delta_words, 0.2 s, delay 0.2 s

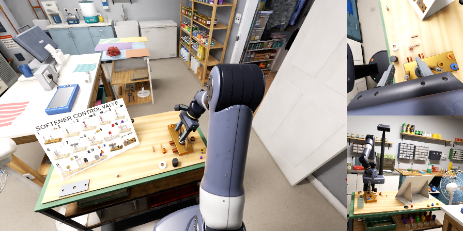R 31 577 485, -44 88 -15, -31 0 95, 60. Base. Camera 759, 0 68 73, 100 0 0

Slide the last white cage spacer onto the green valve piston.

R left 55 down 65 near 52 tipaway 0 B500500500
